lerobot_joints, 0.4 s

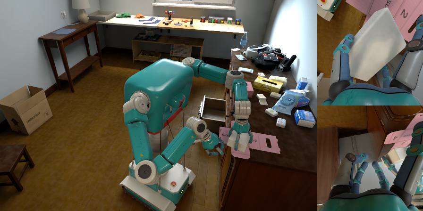R joints 48 47 -28 130 56 -90 9, 462 -155 151, 49 36 -79, 35 75 56, 17, tips 0 -15 123, 96 0 108, 0 16 123, -17 0 123. L joints 97 18 -72 69 81 -98 -19, 521 12 138, 13 17 -98, -4 99 17, 126, tips 0 98 105, 55 0 129, 0 -79 120, -49 0 129. Torso joints 317. Base. Camera 615 -904 924, -46 68 -58, 83 56 0
{"right_j1.pos": 47.8, "right_j2.pos": 47.1, "right_j3.pos": -28.4, "right_j4.pos": 129.7, "right_j5.pos": 56.0, "right_j6.pos": -89.6, "right_j7.pos": 9.1, "right_grip.pos": 14, "right_thumb_x.pos": 0.0, "right_thumb_y.pos": -15.2, "right_thumb_z.pos": 123.0, "right_index_x.pos": 96.2, "right_index_y.pos": 0.0, "right_index_z.pos": 107.8, "right_middle_x.pos": 0.0, "right_middle_y.pos": 15.6, "right_middle_z.pos": 123.5, "right_ring_x.pos": -16.5, "right_ring_y.pos": 0.0, "right_ring_z.pos": 123.4, "left_j1.pos": 97.1, "left_j2.pos": 17.6, "left_j3.pos": -72.4, "left_j4.pos": 69.1, "left_j5.pos": 81.1, "left_j6.pos": -97.9, "left_j7.pos": -18.6, "left_grip.pos": 100, "left_thumb_x.pos": 0.0, "left_thumb_y.pos": 98.5, "left_thumb_z.pos": 105.3, "left_index_x.pos": 54.7, "left_index_y.pos": 0.0, "left_index_z.pos": 128.7, "left_middle_x.pos": 0.0, "left_middle_y.pos": -78.6, "left_middle_z.pos": 120.2, "left_ring_x.pos": -49.2, "left_ring_y.pos": 0.0, "left_ring_z.pos": 128.5, "t1.pos": 317.0, "forward.pos": 0.0, "left.pos": 0.0, "turn_left.pos": 0.0}

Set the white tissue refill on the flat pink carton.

{"right_j1.pos": 47.8, "right_j2.pos": 47.1, "right_j3.pos": -28.4, "right_j4.pos": 129.7, "right_j5.pos": 56.0, "right_j6.pos": -89.6, "right_j7.pos": 9.2, "right_grip.pos": 13, "right_thumb_x.pos": 0.0, "right_thumb_y.pos": -14.5, "right_thumb_z.pos": 122.8, "right_index_x.pos": 98.1, "right_index_y.pos": 0.0, "right_index_z.pos": 105.9, "right_middle_x.pos": 0.0, "right_middle_y.pos": 15.0, "right_middle_z.pos": 123.9, "right_ring_x.pos": -16.2, "right_ring_y.pos": 0.0, "right_ring_z.pos": 123.3, "left_j1.pos": 97.2, "left_j2.pos": 17.6, "left_j3.pos": -72.4, "left_j4.pos": 69.2, "left_j5.pos": 81.2, "left_j6.pos": -98.0, "left_j7.pos": -18.5, "left_grip.pos": 100, "left_thumb_x.pos": 0.0, "left_thumb_y.pos": 98.4, "left_thumb_z.pos": 105.4, "left_index_x.pos": 46.9, "left_index_y.pos": 0.0, "left_index_z.pos": 129.6, "left_middle_x.pos": 0.0, "left_middle_y.pos": -78.8, "left_middle_z.pos": 120.1, "left_ring_x.pos": -42.1, "left_ring_y.pos": 0.0, "left_ring_z.pos": 129.2, "t1.pos": 317.0, "forward.pos": 14.6, "left.pos": -7.2, "turn_left.pos": 9.6}
